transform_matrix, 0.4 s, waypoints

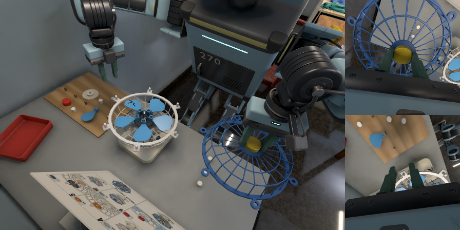R 447 -281 225, 0 -1 -100, -95 33 0, 29. L 448 222 272, 0 -1 -100, 24 -97 1, 38. Base. Camera 789 164 644, -59 -31 -75, -55 83 10
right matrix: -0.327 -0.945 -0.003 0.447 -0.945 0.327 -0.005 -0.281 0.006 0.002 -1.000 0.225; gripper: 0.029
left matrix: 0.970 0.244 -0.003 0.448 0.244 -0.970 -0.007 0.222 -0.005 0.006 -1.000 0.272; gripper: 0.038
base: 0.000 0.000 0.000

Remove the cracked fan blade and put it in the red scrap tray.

right matrix: -0.327 -0.945 0.008 0.462 -0.945 0.327 -0.002 -0.134 -0.001 -0.009 -1.000 0.211; gripper: 0.023
left matrix: 0.970 0.244 -0.004 0.448 0.244 -0.970 -0.008 0.222 -0.006 0.007 -1.000 0.272; gripper: 0.000
